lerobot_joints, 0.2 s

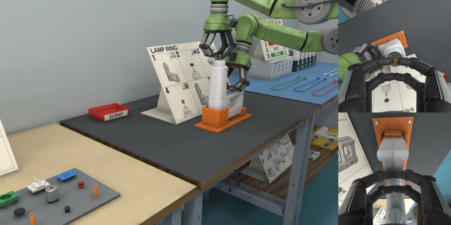R joints -2 -14 46 73 161 113 -1, 514 -101 112, 19 33 -93, -86 51 0, 0, tips 18 -6 129, 18 5 129, -18 6 131, -18 -6 130. L joints -26 27 43 42 59 -146 -57, 568 -45 238, 0 0 -100, 79 61 0, 10, tips 19 13 130, 18 -13 131, -18 -6 130, -18 6 130. Torso joints 779. Base. Camera 517 1056 399, 18 -93 -31, -98 -19 1
{"right_j1.pos": -2.3, "right_j2.pos": -13.7, "right_j3.pos": 46.2, "right_j4.pos": 72.9, "right_j5.pos": 161.3, "right_j6.pos": 113.3, "right_j7.pos": -1.3, "right_grip.pos": 0, "right_thumb_x.pos": 18.4, "right_thumb_y.pos": -6.1, "right_thumb_z.pos": 129.2, "right_index_x.pos": 18.4, "right_index_y.pos": 4.5, "right_index_z.pos": 129.1, "right_middle_x.pos": -18.4, "right_middle_y.pos": 5.6, "right_middle_z.pos": 130.5, "right_ring_x.pos": -18.4, "right_ring_y.pos": -5.8, "right_ring_z.pos": 130.3, "left_j1.pos": -26.4, "left_j2.pos": 26.9, "left_j3.pos": 42.8, "left_j4.pos": 42.0, "left_j5.pos": 58.6, "left_j6.pos": -145.7, "left_j7.pos": -57.3, "left_grip.pos": 8, "left_thumb_x.pos": 19.3, "left_thumb_y.pos": 12.8, "left_thumb_z.pos": 130.2, "left_index_x.pos": 18.4, "left_index_y.pos": -13.2, "left_index_z.pos": 130.6, "left_middle_x.pos": -18.4, "left_middle_y.pos": -5.8, "left_middle_z.pos": 130.0, "left_ring_x.pos": -18.4, "left_ring_y.pos": 5.6, "left_ring_z.pos": 130.1, "t1.pos": 779.2, "forward.pos": 0.0, "left.pos": 0.0, "turn_left.pos": 0.0}

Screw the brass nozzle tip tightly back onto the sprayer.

{"right_j1.pos": -2.2, "right_j2.pos": -13.9, "right_j3.pos": 46.3, "right_j4.pos": 72.4, "right_j5.pos": 161.7, "right_j6.pos": 112.8, "right_j7.pos": -1.3, "right_grip.pos": 0, "right_thumb_x.pos": 18.4, "right_thumb_y.pos": -0.5, "right_thumb_z.pos": 126.1, "right_index_x.pos": 18.4, "right_index_y.pos": -5.2, "right_index_z.pos": 123.9, "right_middle_x.pos": -18.4, "right_middle_y.pos": -5.5, "right_middle_z.pos": 123.8, "right_ring_x.pos": -18.4, "right_ring_y.pos": 5.3, "right_ring_z.pos": 123.7, "left_j1.pos": -27.1, "left_j2.pos": 26.5, "left_j3.pos": 40.3, "left_j4.pos": 46.5, "left_j5.pos": 62.0, "left_j6.pos": -150.0, "left_j7.pos": -81.2, "left_grip.pos": 0, "left_thumb_x.pos": 18.9, "left_thumb_y.pos": 2.1, "left_thumb_z.pos": 123.4, "left_index_x.pos": 18.4, "left_index_y.pos": 3.8, "left_index_z.pos": 121.0, "left_middle_x.pos": -18.4, "left_middle_y.pos": 9.1, "left_middle_z.pos": 120.4, "left_ring_x.pos": -18.4, "left_ring_y.pos": -9.3, "left_ring_z.pos": 120.5, "t1.pos": 778.8, "forward.pos": 0.1, "left.pos": 0.0, "turn_left.pos": 0.0}
